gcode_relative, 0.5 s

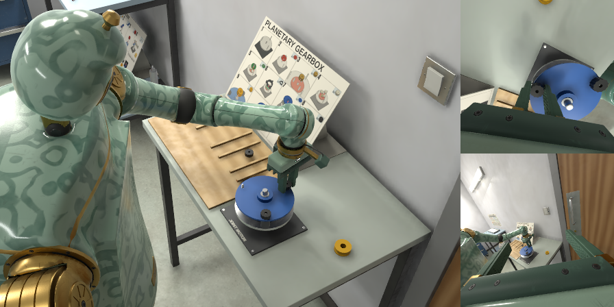R 414 -331 1318, 39 92 -7, 92 -39 -6, 110. L 467 302 906, 0 0 -100, -80 -60 0, 24. Base. Camera 256 -589 1867, 5 73 -69, 100 -7 0

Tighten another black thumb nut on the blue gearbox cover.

T2 G91 G1 X-0.4 Y-0.5 Z0.1 A0.4 B-0.2 C17.1 S34.3
